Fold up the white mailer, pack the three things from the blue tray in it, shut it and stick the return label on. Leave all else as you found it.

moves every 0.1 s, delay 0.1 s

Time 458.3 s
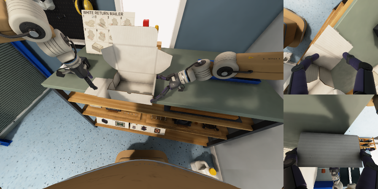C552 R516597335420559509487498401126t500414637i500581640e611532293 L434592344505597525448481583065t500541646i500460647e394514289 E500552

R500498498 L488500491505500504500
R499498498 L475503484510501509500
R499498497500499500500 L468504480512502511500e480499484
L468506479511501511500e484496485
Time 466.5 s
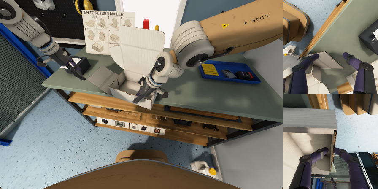C552 R495594319457588518463500407010t500486646i500513647e575507298 L420582350517596522444491583064t500541646i500461647e389510284 E500552

R515499502500498500500t500504501i500500499
R528499505500496500500t500504500i500501500
R536499507500496500500t500506500e532500495
R538498508500496500500t500506497i500489496e533500493
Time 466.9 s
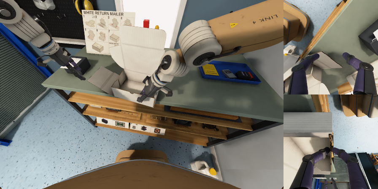C552 R502594320456588516465500406003t500491646i500511646e581507297 L421582350517596522444491583064t500541646i500461647e389510284 E500552

R537498507500495500500t500514492i500475488e531503493
R539499508500494500500t500521486i500463477e532503491
R539499508500495500500t500524484i500464476
R538498508500495500500
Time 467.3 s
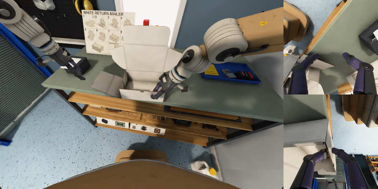C552 R518594324455588513472500404000t500494645i500508646e596507293 L420582350517596522444491583064t500541646i500461647e389510284 E500552

R539498508500495500500
R538499508500496500500
R535499507500496500500
R529498505500496499500e515509494
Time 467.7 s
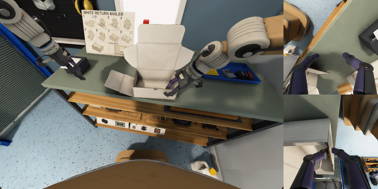C552 R534593328454588510479500402000t500495645i500507646e608509288 L420582350517596522444491583064t500541646i500461647e389510284 E500552

R516498502e508507498
R505499500e502502500
Re498501502
hold
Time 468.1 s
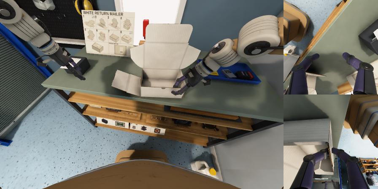C552 R542593329454588508483500401000t500495645i500507646e613511286 L420582350517596522444491583064t500541646i500461647e388510284 E500552

hold
hold
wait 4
R499499499
R497499499 B500498500
